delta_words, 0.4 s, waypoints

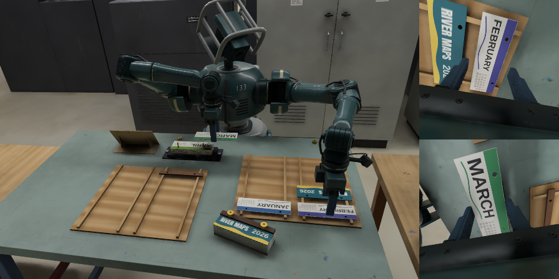R -22 598 1043, 1 100 -1, -19 -1 -98, 55. L 293 645 699, -1 100 0, -17 0 -99, 70. Base. Camera 696, -4 51 86, 100 7 0

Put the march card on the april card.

R left 66 down 5 away 27 tipaway 0 close 6 L right 0 B500500500
